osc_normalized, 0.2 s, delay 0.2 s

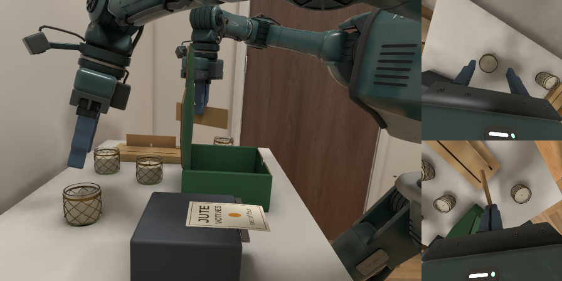R 442 -174 135, 2 0 -100, -54 -84 -1, 2. L 606 131 108, 26 6 -96, 25 -97 0, 68. Base. Camera 418 572 243, -1 -97 -24, -100 -1 5

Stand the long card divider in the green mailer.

[-0.127, 0.127, 0.003, -0.005, 0.003, -0.292, 0.93, 0.000, 0.000, 0.000, 0.000, 0.000, 0.000, -0.24, 0.000, 0.000, 0.000]
